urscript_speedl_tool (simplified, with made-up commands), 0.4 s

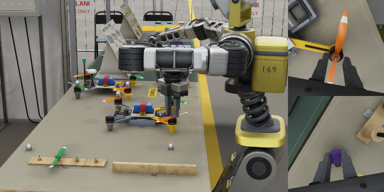R 84 589 2312, 13 98 12, 68 0 -74, 21. L 104 542 1627, 0 100 0, 66 0 -75, 30. Base. Camera 619, 0 28 96, 100 0 0

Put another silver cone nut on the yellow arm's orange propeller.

right: speedl(in_tool([-0.053, 0.089, -0.134, 0.02, -0.06, -0.47]), a=5)
right: rq_move(255)
left: speedl(in_tool([-0.137, 0.117, -0.018, -0.06, 0.42, 0.21]), a=5)
left: rq_move(186)
set_base([0.000, 0.000, 0.000])
